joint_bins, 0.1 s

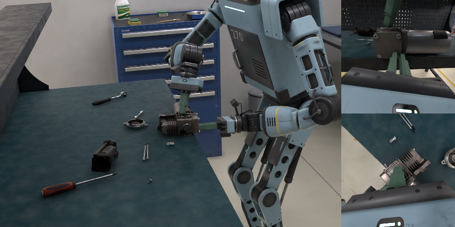R joints 67 1 -72 99 -147 89 36, 414 127 91, 32 30 -90, 72 -70 2, 0. L joints 8 35 -59 110 -95 -50 -82, 344 116 11, 97 -24 0, -24 -95 -21, 9. Torso joints 468. Base. Camera 969 1721 697, -29 -89 -34, -95 32 -5

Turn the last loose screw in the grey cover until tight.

128 128 128 128 128 128 128 0 126 127 130 128 127 130 82 0 128 128 128 128
